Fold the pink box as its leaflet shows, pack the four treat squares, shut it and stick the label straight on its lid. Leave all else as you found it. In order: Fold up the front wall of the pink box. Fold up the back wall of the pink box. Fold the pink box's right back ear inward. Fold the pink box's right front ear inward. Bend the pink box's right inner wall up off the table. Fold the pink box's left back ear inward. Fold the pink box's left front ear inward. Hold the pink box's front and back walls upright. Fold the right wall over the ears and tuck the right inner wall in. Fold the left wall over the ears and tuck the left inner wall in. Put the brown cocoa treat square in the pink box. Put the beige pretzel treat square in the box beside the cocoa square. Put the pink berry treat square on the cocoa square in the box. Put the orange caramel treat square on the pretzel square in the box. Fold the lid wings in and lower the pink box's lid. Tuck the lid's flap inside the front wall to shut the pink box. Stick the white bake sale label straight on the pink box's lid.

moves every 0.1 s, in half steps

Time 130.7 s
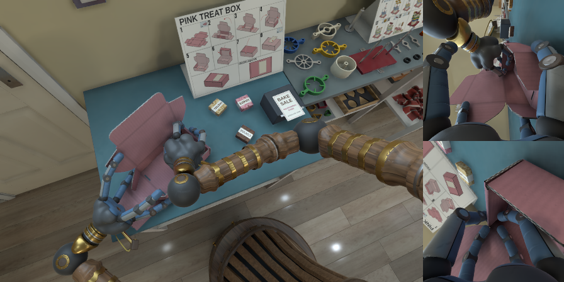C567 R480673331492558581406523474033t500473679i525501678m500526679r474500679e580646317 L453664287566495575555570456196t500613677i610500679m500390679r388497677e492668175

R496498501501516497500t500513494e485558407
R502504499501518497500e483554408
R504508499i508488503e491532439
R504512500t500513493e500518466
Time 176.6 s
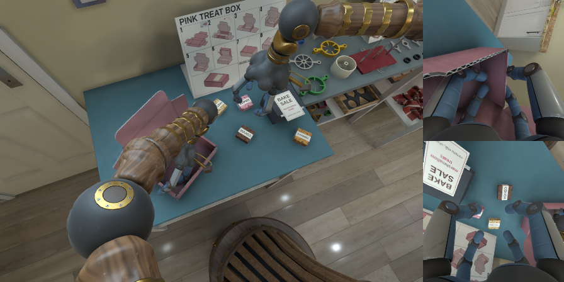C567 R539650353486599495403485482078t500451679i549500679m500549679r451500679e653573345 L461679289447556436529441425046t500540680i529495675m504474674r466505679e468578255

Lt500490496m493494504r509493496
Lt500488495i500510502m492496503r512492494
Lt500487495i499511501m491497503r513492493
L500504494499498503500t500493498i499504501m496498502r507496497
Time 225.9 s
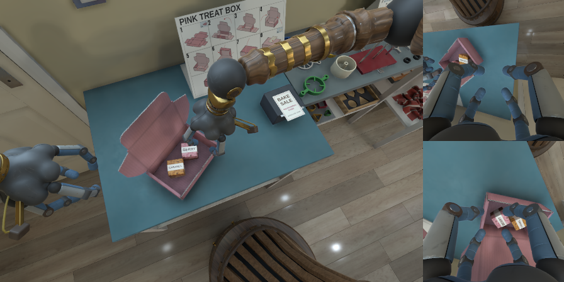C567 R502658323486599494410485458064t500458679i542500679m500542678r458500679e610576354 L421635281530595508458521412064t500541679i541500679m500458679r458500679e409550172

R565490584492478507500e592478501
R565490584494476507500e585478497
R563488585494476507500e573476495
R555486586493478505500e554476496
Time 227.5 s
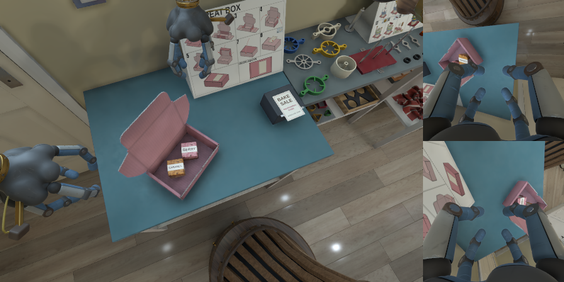C567 R489635372502595469431479431064t500458679i542500679m500542678r458500679e586554358 L421635281530595508458521412064t500541679i541500679m500458679r458500679e409550172

hold
hold
R501498497
R499498496 L499498496 B500499500
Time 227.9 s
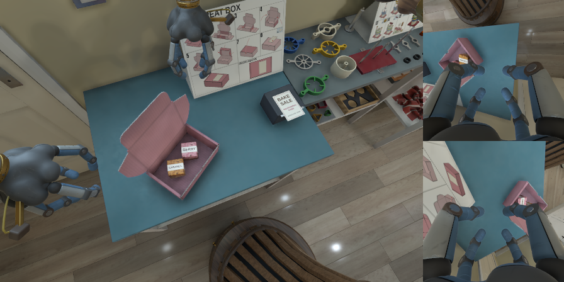C567 R489635372502595469431479431064t500458679i542500679m500542678r458500679e586554358 L421635281530595508458521412064t500541679i541500679m500458679r458500679e409550172

R494498496 L494498496 B499497500
R492500495 L490498495 B497495500
R489498494 L489498494 B496493500
R486498491 L486498491 B496490500
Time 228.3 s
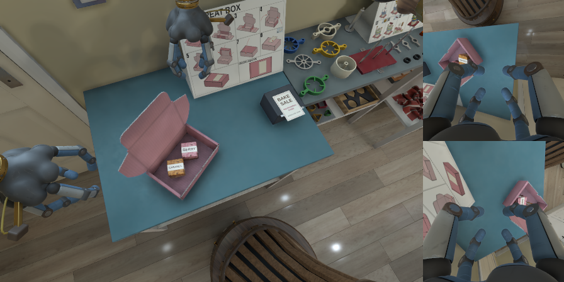C567 R488635371502595470431479431064t500458679i542500679m500542678r458500679e586554358 L420635280530595508458521412064t500541679i541500679m500458679r458500679e411550172

R481498490 L481498490 B496489500
R477500490 L477498490 B495488500
R474498489 L474498489e500496504 B494487500
R473498487 L473498487 B494486500
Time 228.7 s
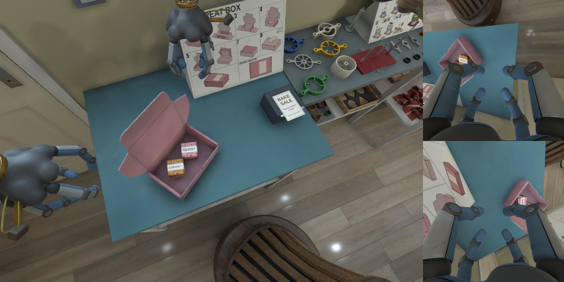C567 R488635372502595469431479431064t500458679i542500679m500542678r458500679e586555359 L420635280530595508458521412064t500541679i541500679m500458679r458500679e416550172

R473496487 L473498487 B494486500
R473498487 L474498489 B493486500
R474500489e461496487 L474498489 B493486500
R479498489 L476498488 B494487500
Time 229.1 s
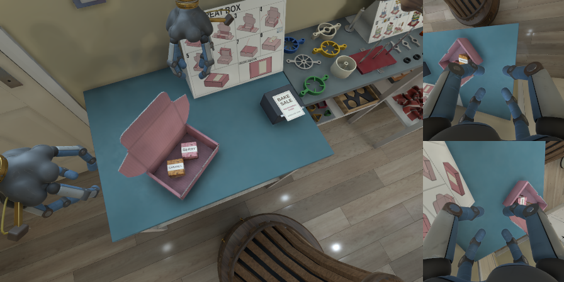C567 R488635372502595469431479431064t500458679i542500679m500542678r458500679e586554360 L420635280530595508458521412064t500541679i541500679m500458679r458500679e423550173

R479496489 L479498489 B495488500
R479500491 L482498492 B496490500
R483500489 L483498494 B496491500
R488498492 L486498492 B497493500
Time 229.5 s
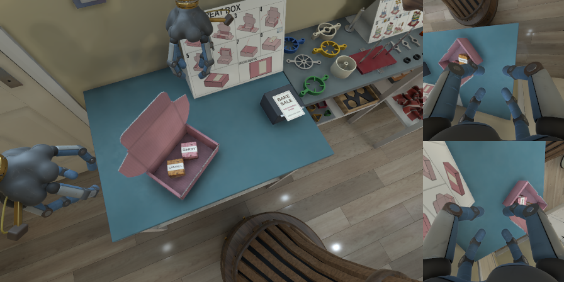C567 R488635371502595469431479431064t500458679i542500679m500542678r458500679e586554360 L420635280530595508458521412064t500541679i541500679m500458679r458500679e428550175

R492498495 L493498494 B498495500
L497498497 B499497500
hold
R501498497
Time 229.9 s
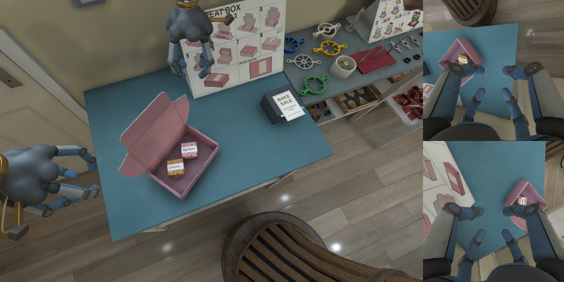C567 R488635372502595470431479431064t500458679i542500679m500542678r458500679e587554360 L420635280530595508458521412064t500541679i541500679m500458679r458500679e429550175

hold
hold
hold
hold
R496496491500498500500t500498500i502500499m500502500r498500500 L510496509500502500500t500502500i503500500m500498500r498500500
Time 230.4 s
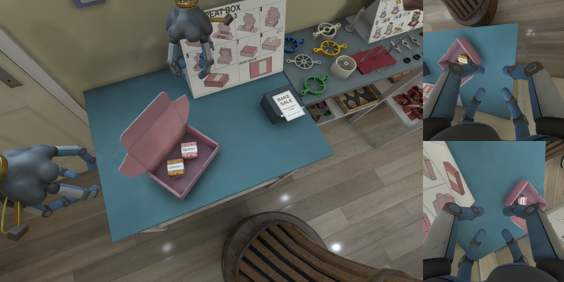C567 R488635371502595470431479431064t500458679i542500679m500542678r458500679e586554360 L420635280530595508458521412064t500541679i541500679m500458679r458500679e429550175

R485496478500496500500i502500499 L521494520501504502500
R466494462502490499500i502500500 L534492538501510502500
R451490446503488501500 L547490555499512503500t500501500e505496562
R443488430504488500500 L555490571500512504500e507494579
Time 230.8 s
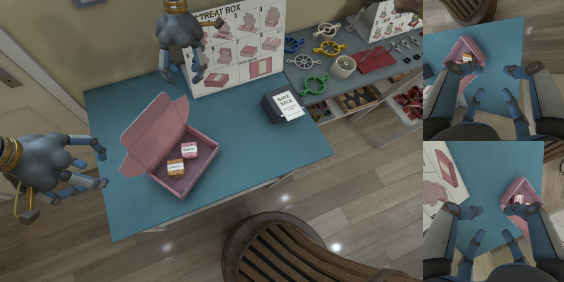C567 R481634364503596471436480426068t500456679i544500679m500544678r456500679e579554357 L427634288529595506452520415067t500543679i544500679m500457679r457500679e429550183

R442492424504492499500 L558492576500508504500e510494586
R452506426502496499500 L555506569499504503500e514508580
R467522438502498499500 L546524553499502503500e515518567
R489542459 L534542526e511526541
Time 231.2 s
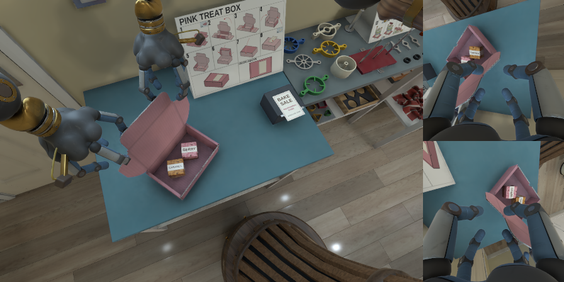C567 R470636349506596473439482423068t500456679i544500679m500544678r456500679e569554352 L438636303527596504448518417068t500544679i544500679m500457679r457500679e432550197

R505552481 L521550505
R510544492e496524491 L513544495
R506528493500504500500 L509530496498494501500
R497514497505528492500 L501514504490472502500
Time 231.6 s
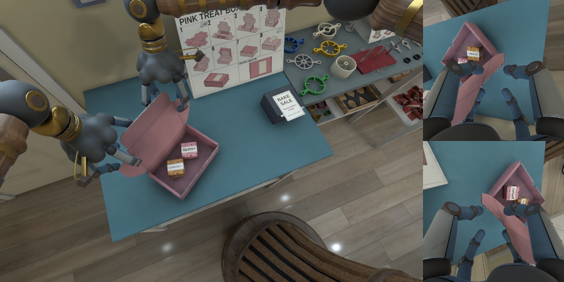C567 R470645346506596473438483424068t500456679i544500679m500544678r456500679e569559351 L440646303527596504449517416068t500544679i544500679m500457679r457500679e433555199

R489506500511552483500 L498506511481450501500
R494500500509548486500 L499500509481452501500e509492533
R502498499505534490500e486496491 L503498501487462501500e505492519
R507496497503534490500 L509496496490460502500
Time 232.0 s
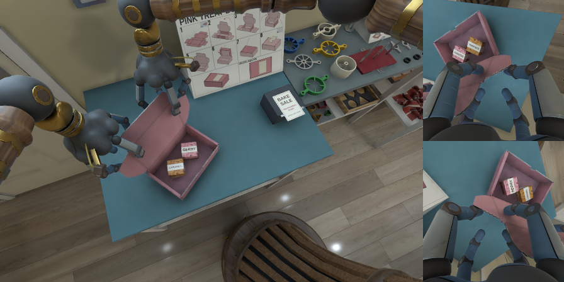C567 R469646346508597476415494448068t500456679i544500679m500544678r456500679e566558349 L440647305526597501480506402068t500544679i544500679m500457679r457500679e434553203

R510494494503544490500 L510494494489454500500
R514496492505552490500e503500503 L511494489487448499500e500494504
R517496493504552488500e503496503 L511494489487446499500i499497500
R514494492504550488500i498503499e498496501 L514494492487450501500
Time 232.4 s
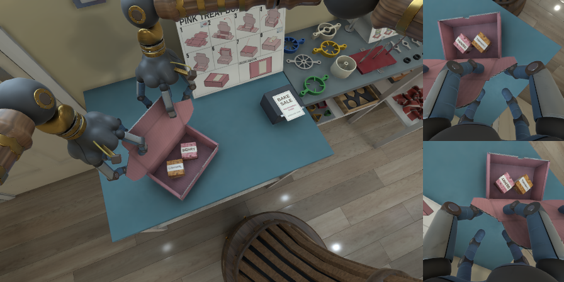C567 R471646346508597476402503481069t500456679i545497679m500544678r456500679e568557351 L441646303526597501517497402068t500544679i545503679m500457679r457500679e433551201

R510496487502548489500t500501500i498504499 L518496495487452501500i498495500
R503496480503540490500i498505500 L521494505491462499500i499494500
R499496477502528493500t500503499i496503499m500496499r504500499 L521496511493474498500i499494500
R497494475t500508497i489501496m500488496r512500496 L522496513i500494500
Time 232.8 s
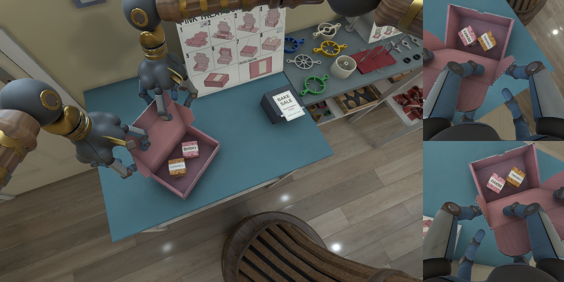C567 R472645343508597476401511510067t500456679i542499678m500543678r457500678e569557351 L445646303525597501544489411067t500543679i543502679m500457679r457500679e433550201

R499494477498500501500t500514495i481501493m500480493r520500493 L521496511500498500500t500501500i500494500
R498494477498484505500t500514495i481501492m500480492r520500492 L520494512504514500500i501493501
R497496482498474507500t500512496i486501494m500486494r515500494 L517496511508526499500t500497500i501497501m500503500r504500500e506506521
R499498487498480505500t500509498i491500498m500492498r509500497 L511496506506520500500t500495500i500501500m500505500r506500500
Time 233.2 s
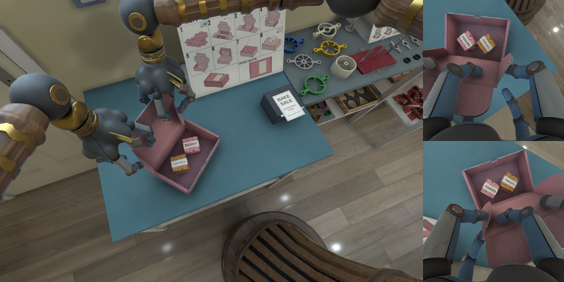C567 R471645339508597476400508501032t500470674i521500670m500522670r478500671e569557351 L448645305526597501536491407069t500545679i543497679m500457679r457500679e433550203

R502498493t500507498m500495500r507500499 Lt500494500i500503500m500505500r506500500
Rt500507498i496500500m500496500r507499499 Lt500493499m500505500r506500499
Rt500507498i496500499m500495499r508499498 Lt500492499i500501500m500505500r506500500
Rt500507498i495500499m500496499r508499497 Lt500492499m500505500r506500500
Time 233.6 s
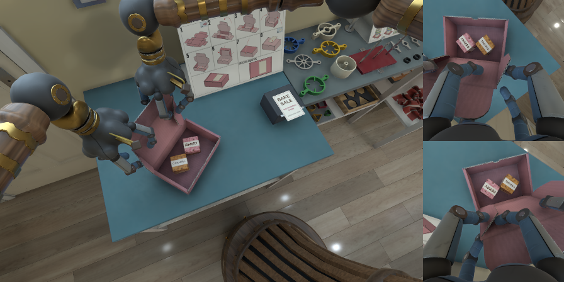C567 R471645338508597476400507498021t500475674i516500670m500516670r482501672e569557351 L448645305526597501533492406058t500541680i543499679m500463679r465500679e433550203

Rt500507498i495500499m500496499r508499496 Lt500492499m500505500r505500500
Rt500507498i495501499m500496500r509499496 Lt500492499m500505500r506500500
Ri495501498m500496499 Lt500492499m500505500r506500500
Rt500508497i494500497m500496498r510498495 Lt500492499m500506500r506500500
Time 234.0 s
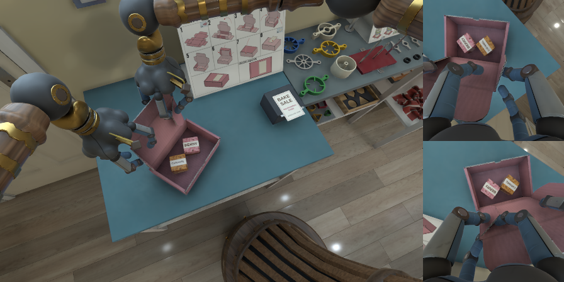C567 R471645338508597476400507498016t500477675i514500671m500513670r483501672e569557351 L448645305526597501533492406046t500535680i543500679m500469679r472500679e433550203

Rm500495498r511498495 Lt500492499m500506500r506500500
Ri494500498 Lt500492499m500506500r506500500
Rt500509496i493500497m501495498 Lt500498499m500506500r506500500
Rr511498494 Lm500506499r507500499
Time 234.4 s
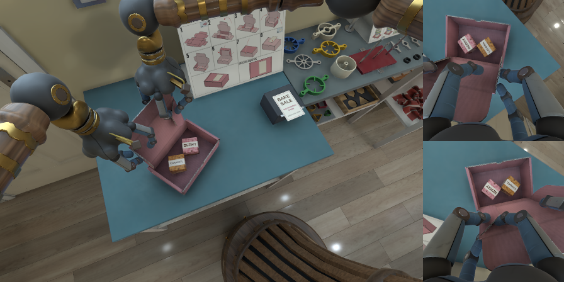C567 R471645338508597476400507498015t500478675i514500671m499513671r484501673e569557351 L448645305526597501533492406034t500530680i543500679m500476679r478500680e433550203

Lm500506499r507500499
Lm500506500r506500500
Rm501495497r511497494 Lt500498499r505500500
Lm500505500r506500500
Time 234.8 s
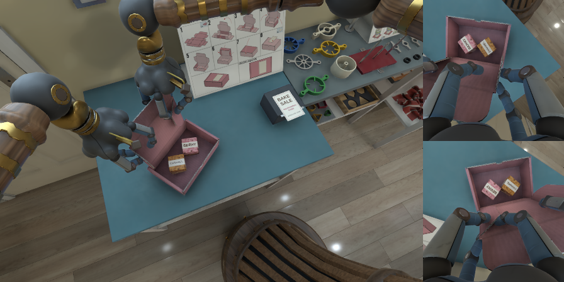C567 R471645338508597476400507498015t500478675i514500671m500513671r484502673e569557351 L448645305526597501533492406030t500532680i543500679m500483679r485500680e433550203

Lm500506500r501500499
Lm500506500
Lm500506500
Lm500507500
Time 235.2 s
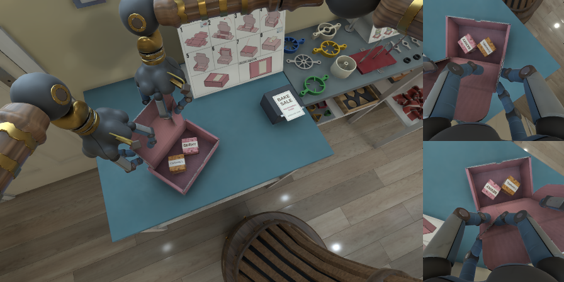C567 R471645338508597476400507498015t500478675i514500671m500513671r484502673e569557351 L448645305526597501533492406025t500532680i543500679m500488680r486500679e433550203

Lt500493497i494500498m500506496r506500497
Lt500486494i485500495m500514490r515500492
Lt500480490i478500491m500521484r522500486
Li481500491m498522484r521499486
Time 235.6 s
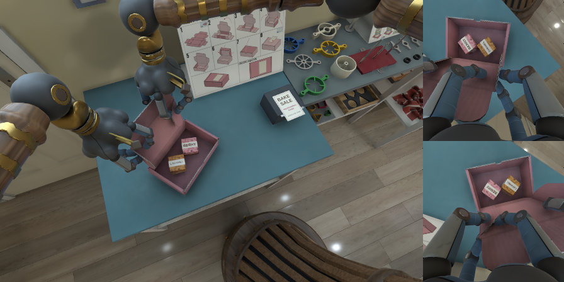C567 R471645338508597476400507498015t500478676i514500671m500512670r484502673e569557351 L448645305526597501533492406014t500526678i529500674m504493677r492502676e433550203

Lt500486493i489500495m496521486r519498488
Li493500498m495520487r517498489
Ri493502496m501496498r511496493
Lt500488494i493499497r517497489
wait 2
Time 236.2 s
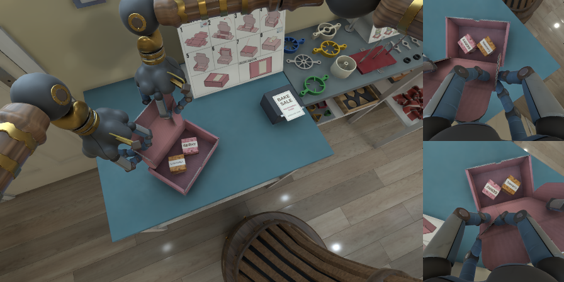C567 R471645338508597476400507498015t500478675i514500671m500512670r484502673e569557351 L448645305526597501533492406011t500524677i525501673m505494677r494503675e433550203

L507498508
L511498513
L515496516
L515496518t500488494
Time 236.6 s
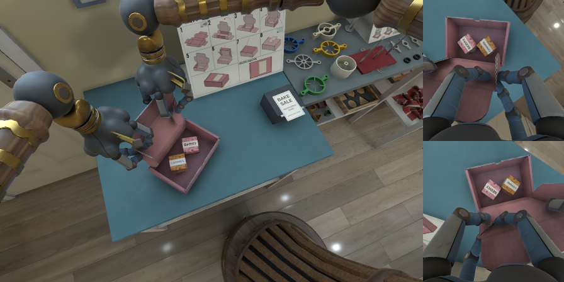C567 R471645339508597476400508498014t500478676i513499671m500512670r484501673e569557351 L449645306525597501533492406010t500524677i525502673m504495676r493504676e434550204

Ri494503497m502497499r512496493 L512496515
Li495497497
hold
hold
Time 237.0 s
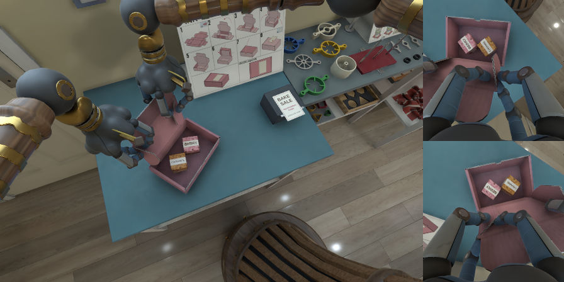C567 R472645339508597476400508498014t500477676i513499671m499511670r484501673e569557351 L449645307525597500533492406010t500524677i524502672m504495676r493504676e434551205

hold
R503498486503498507500i495504497m502498499r512496492 L517494504505500507500
R512498480508498514500e531498518 L523494499510500513500
R524496474513500523500e558494533 L536492493516502519500
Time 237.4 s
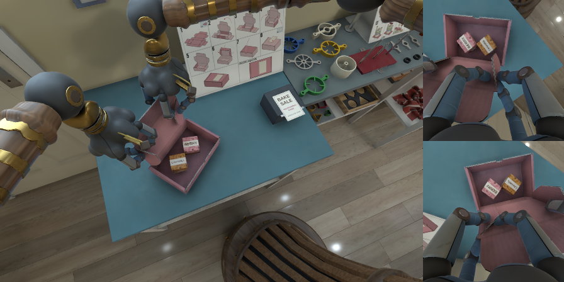C567 R473645338502598481400501497014t500477676i513499671m499512670r484501673e574557354 L451645306518598504533498406010t500524677i524502672m504495676r493504676e433549203

R531496469516500530500e577496539 L544492487519502527500i495496497
R536502467518498536500e587502537 L549496483522500534500t499488494
R538506466522498539500 L551498482525500536500t499489494
R538512466522498539500 L551504482525502536500t499489494
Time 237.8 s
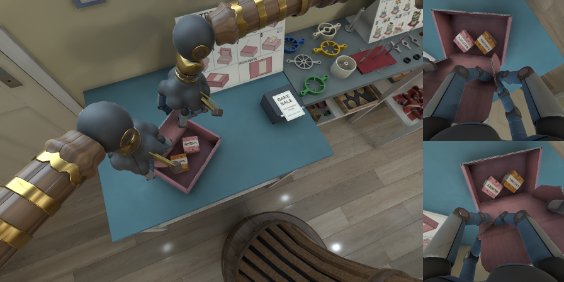C567 R481646334477597497403477495014t500478676i513499671m499512671r484501673e593555362 L458645302493598519530521407009t500524677i524502672m503495676r493504676e431542196

R536516467522498539500 L549510483525502536500t499489495
R534520465522498539500t500510494i496505498m503498499r512495492 L547514484525502537500t499489495
R534522465520498540500 L547516482525502537500t499489494e507536519
R532526466520498540500 L545518484525502536500t499489494e510546526
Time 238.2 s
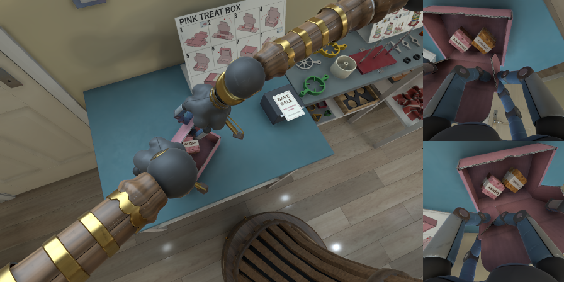C567 R488649330451586512413452489014t500478675i513499671m500512671r484501672e612563365 L466649297467587536521544412009t500524677i523502672m503495676r493504676e431545195

R529528469521498537500 L544522487522502534500t499489494e515562533
R523528472519500533500 L539522489521500533500t499489494e515564533
R518526474516500530500 L533522491520500529500t499489494e518560536
R513522478513498523500 L526518496515502522500t499489494
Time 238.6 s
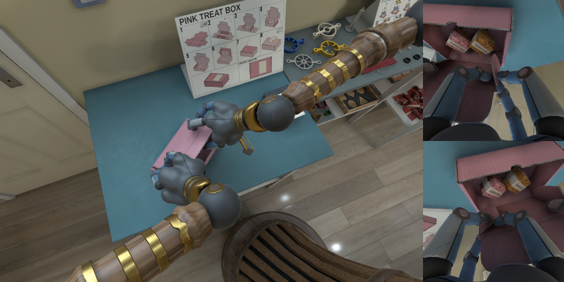C567 R493654327433571523426436481014t500478675i513499671m500512670r484501672e628582360 L471653294449572547509559420009t500524677i523502672m503495676r493504676e434556201

R505516481508498516500 L522512500510502513500t499489494
R500508483 L514504503507502506500t499489494
Rr513494492 L510500505t499489494
Lt499489494
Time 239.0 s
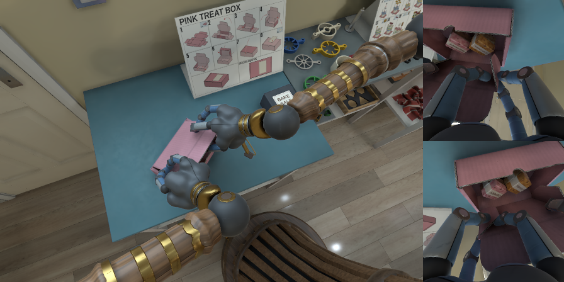C567 R493655326430567525429433479014t500478675i513499671m500512670r484501672e633588356 L472654294446568549506562421009t500524677i523502672m503495676r493504676e435560203

Lt499489494
R497500486501498502500t500507496i497504499r510496494 L508498505t499489494
R502496493507494502500t500503499i499501500m501500500r503498498 L504498500t499489495
R507490497511490502500t500499500i501500500m500501500r499500500 L503498497t499489495
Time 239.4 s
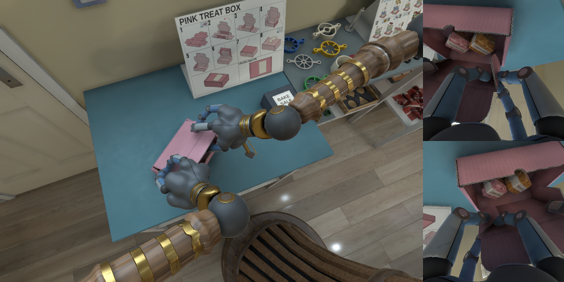C567 R494655326429566525430433475016t500476676i513499672m499513671r484501673e634587357 L472654293446568549506562422009t500523677i524502672m504495676r493504676e435560203

R507492502509492501500i501500500m500501500r499500500 L503500497t499490495
R507494506506496500500t500499499i502500500m501501500r498500500 Lt499490495i494497497
R512496515508494499500t500499499i503500500m501502500r498499500 Lt499491496
R518496523512490498500t500498499i504500500m501503499r496499500e508464516 Lt499491496
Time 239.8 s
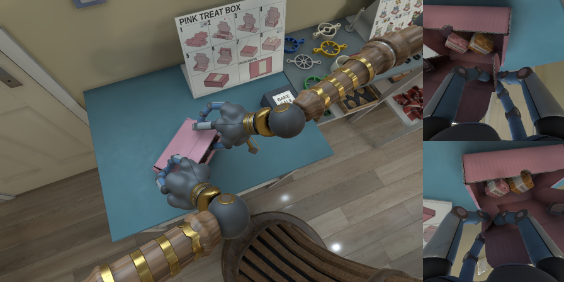C567 R496654329428564525431435468023t500473676i516499671m500516672r481501673e636585358 L472654293446568550506562422009t500523677i525501672m505494677r494503675e435560202

R519496527511490496500t500498499i503500500m500503499e507456519 Lt499492496
R520496524511490496500r498500500e510460515 Lt498492495
R519490510t500499501i504500502m500505502r497500501 Lt498492496i492498496
R519484493t500498502i509500504m500509505r493500503 Lt498492496
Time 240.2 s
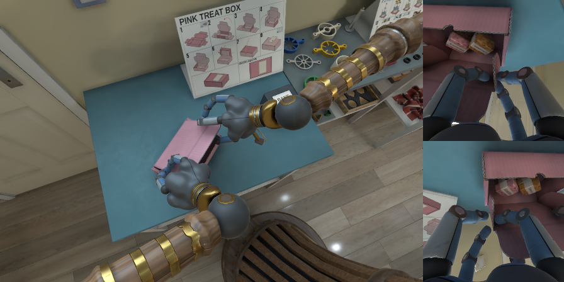C567 R500652332428564525432439460029t500471676i520499672m500520672r478501673e639577361 L472654293446568550506562422009t500523677i525501673m505494677r494503675e435560202

R528470478t500496502i511501505m500512506r491499504 Lt498492496
R537460468502500499500t500497503i508501506m500509506r493499505 Lt498492496
R524462452506504498500t500501502i503501504m500503504r498499504 Lt498492496
R505472440507508495500t500503501i499500502r501500502e452520499 Lt498492496
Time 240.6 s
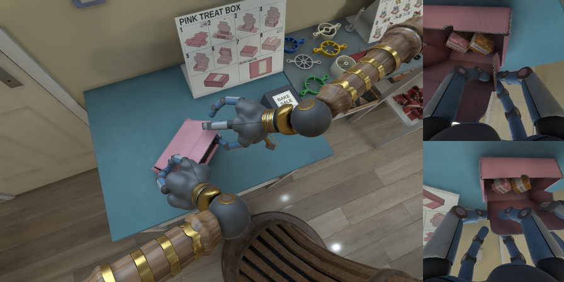C567 R506645325429565528430441460040t500469679i529500679m500530679r470500679e642576361 L473654293446568550506562422009t500523677i525501673m505494677r494503675e435561202

R492482447505508496500t500505500i495500500m500496500r504500500e444522498 Lt498492496
R491490465t500505500i495500500m500495500r506500500 Lt498492496
R495496482502502499500t500505500i495500500m500495500r505500500 Lt498492496
Rt500505500i495500500m500495500r505500500 Lt498492496
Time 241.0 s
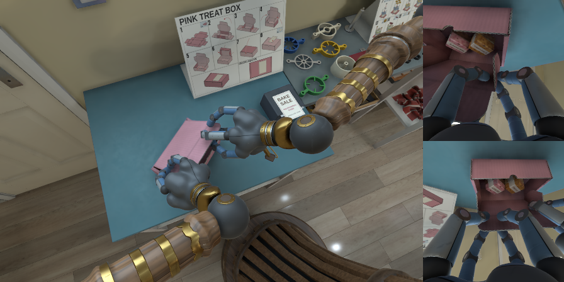C567 R504643318431565531428443461029t500476679i524500679m500525679r475500679e634579360 L472654293447568550506562422009t500523677i525501673m505494677r494503675e435561202

Rt500505500i494500500m500495500r506500500 Lt498492496
R502498499t500505500i494500500m500495500r506500500 Lt498492496
Rt500505500i494500500m500495500r506500500 Lt498492496
Rt500505500i494500500m500494500r506500500 Lt498492496i492498495
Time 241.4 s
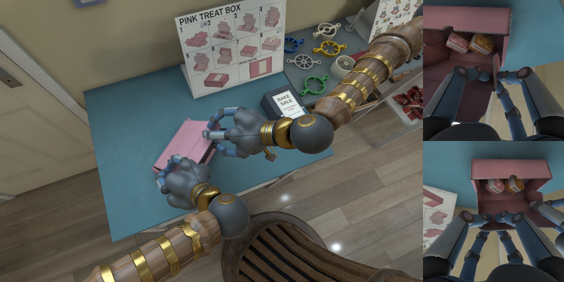C567 R505643319431565531428442461017t500482679i517500680m500519679r482500679e634579360 L472654293446568550506562422009t500523677i525501673m505494677r494503675e435561202

Rt500505500i494500500m500494500r506500500 Lt498492496
Rt500505499i494500499m500494499r506500499 Lt498492496
R499498496t500505500i498500499m500494499r507500499 Lt498493497
R497498497t500501499i497500498m500498499r503500498 Lt498493497
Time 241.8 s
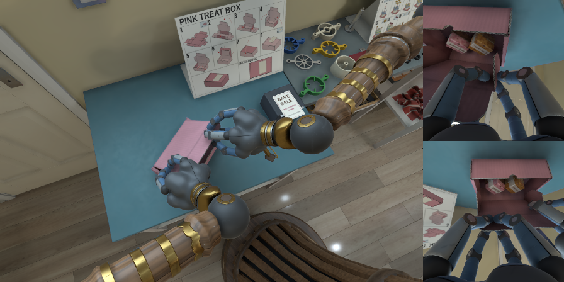C567 R504643319431565531428442461008t500486680i514500680m500514680r486500680e633579360 L472654293446568550506562422009t500523677i525501672m505494677r494503675e435561202

Rt500506496i488500493m500490494r511500493 Lt498492497
Rt500512492i479501488m501482489r519500488 L501500497500500500500t498492496
Rt500516490i475501484m501478485r524500484 Lt498492496
Rm501479486 Lt498493496
Ri477501485r523499485 L504500494504498500500t499496498i496499498m497510494r509498495
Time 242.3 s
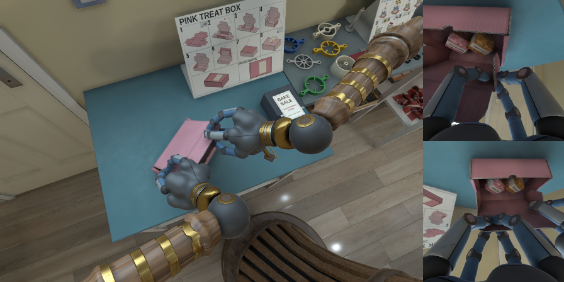C567 R504643318431565531428442461004t500488678i511499678m499511678r488500678e633580360 L472654293446568550506562422009t500523677i525501672m505494677r494503675e435561203

L513500489509492501500t500500501i500500501m500501500r501500500
L514500486509492501500t500501500i501500500m500499500r499500500
Rm501480487 L509500490504498500500t500502499i501500499m500499499r499501499
L504500494499504503500t500500499i499500499m500502499r501501499
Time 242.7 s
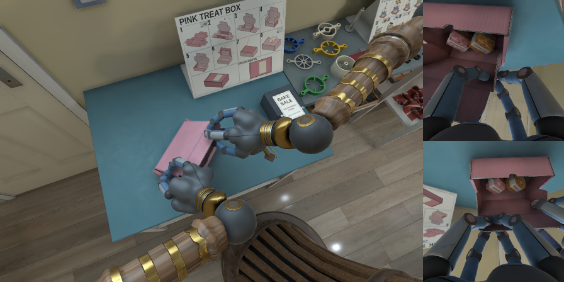C567 R504643319431565531428443461003t500488678i511499678m499511677r488500678e633579360 L474654291444566550509565425013t500524677i527501673m505491678r492503676e436565202

L502500493494508507500t500501500i500500499m500501499r500500499e499482513
L501498491492510507500t500506501i506500501m499495499r494500500
L498498490490510508500t500514501i516500504m497481499r481499501
Ri477503485r523498485 L501494491492508507500t500507501i512499504m496482499r484498502
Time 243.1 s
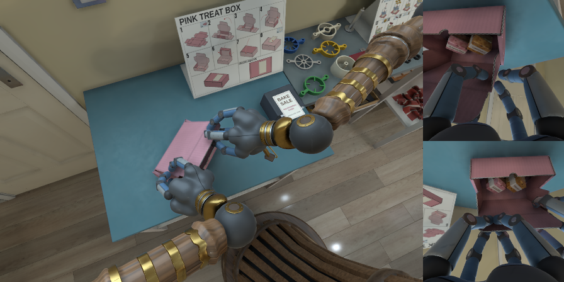C567 R504643318431565531428442461003t500488678i511499678m500511678r488500678e633579360 L474654290444565551500561421026t500531678i533501674m504485677r485503676e435561204

R501500497 L507488491t500507501i515499504m497478501r480498503
L519482488t500505501i511499503m498486502r486498502
L528472483t500507501i511500502m499489502r487499501e500494506
L526466468t500506500i509500501m499492501r490499500e498488501
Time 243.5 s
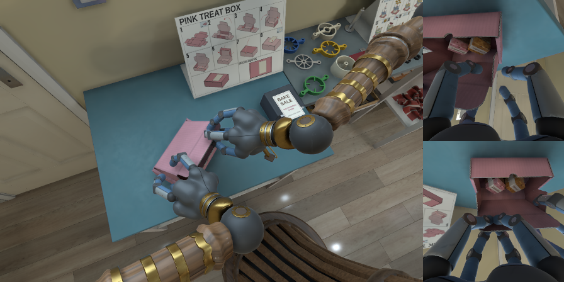C567 R504643318431565531428442461003t500488678i511499678m499511678r488500678e633580360 L477650287444565551498560420056t500540679i548500678m501464678r465500678e435559205

L513468452t500502500i505500501e490482480
R501500497 L492478436i501500500e483478455
R503504497 L477488430t500499500i498500500e479472440
R508510493503502503500 L459492449496500489500i496500500e477446423
